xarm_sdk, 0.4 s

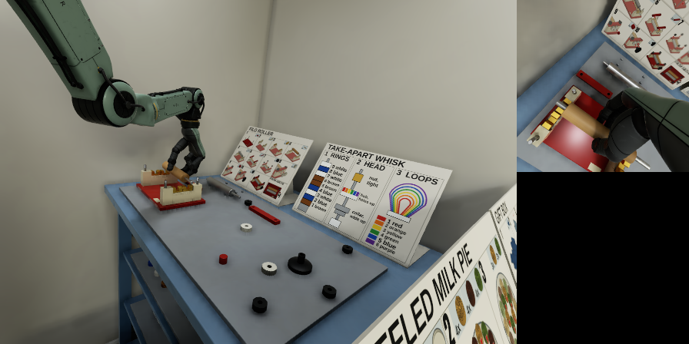R 544 305 108, -57 3 -82, 82 -4 -57, 25, tips 20 34 149, 31 79 150, 8 79 150, -13 51 67. Base. Camera 123 -541 370, 68 69 -25, 73 -68 13
arm.set_servo_cartesian([543.8, 305.1, 108.2, -145.0, -0.2, 87.0])
arm.set_gripper_position(187)
arm.move_thumb(19.8, 34.3, 148.5)
arm.move_index(30.8, 78.7, 149.8)
arm.move_middle(7.9, 78.9, 149.7)
arm.move_ring(-13.4, 51.4, 67.4)
base.move(0.0, 0.0, 0.0)

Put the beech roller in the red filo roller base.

arm.set_servo_cartesian([543.5, 302.8, 97.9, -144.8, 0.2, 86.9])
arm.set_gripper_position(79)
arm.move_thumb(22.9, 64.6, 137.3)
arm.move_index(28.7, 62.0, 144.7)
arm.move_middle(7.2, 63.2, 143.6)
arm.move_ring(-13.3, 50.6, 67.9)
base.move(0.2, 0.0, 0.0)
